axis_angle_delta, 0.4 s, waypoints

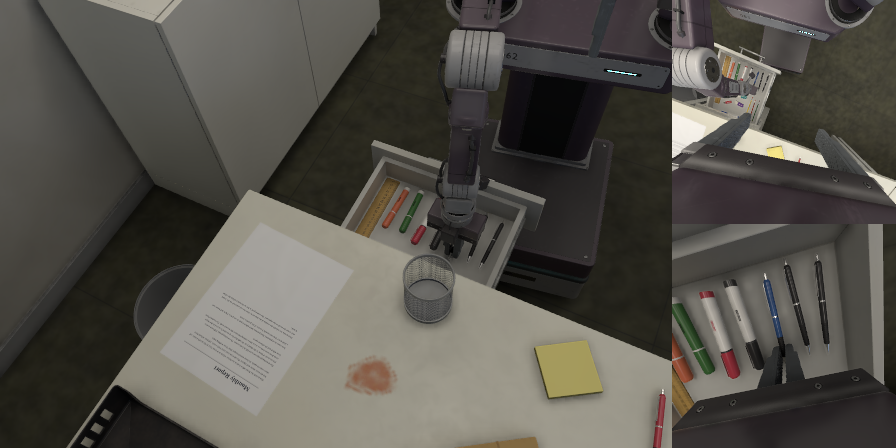R 408 -144 13, 2 0 -100, 17 99 0, 8. L 401 71 634, 0 0 -100, 0 100 0, 110. Camera 1067 -46 1219, -46 -26 -85, -33 94 -11

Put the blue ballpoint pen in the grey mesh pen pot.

right position: 0.0 0.0 0.7; rotation: 0.38 -0.92 0.02 0.6; gripper: 0.5
left position: 0.0 0.0 0.0
